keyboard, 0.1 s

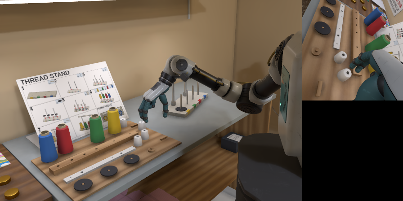R -3 428 998, 0 100 0, -92 0 -40, 70, tips 15 4 124, 24 89 126, 6 89 126, -10 40 66, -21 40 59. Base. Camera 523, -2 34 94, 100 5 0

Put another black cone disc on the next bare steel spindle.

> a12 f4 s24
